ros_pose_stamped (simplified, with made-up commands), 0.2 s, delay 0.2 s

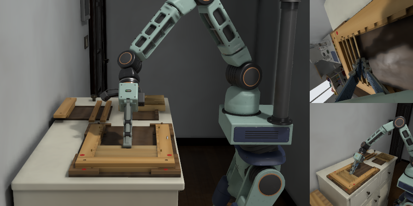R 453 370 31, 0 64 -76, 1 -76 -64, 4. Base. Camera 389 1626 480, -1 -97 -25, -100 1 1
pose: {position: {x: 0.4530, y: 0.3698, z: 0.0313}, orientation: {x: -0.939, y: -0.004, z: -0.001, w: 0.343}}
gripper: {position: 0.0037}
base: {forward: 0.0000, left: 0.0000, turn_left: 0.000}

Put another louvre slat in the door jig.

pose: {position: {x: 0.4532, y: 0.3677, z: 0.0333}, orientation: {x: -0.939, y: -0.004, z: -0.001, w: 0.343}}
gripper: {position: 0.0187}
base: {forward: 0.0000, left: 0.0001, turn_left: 0.000}
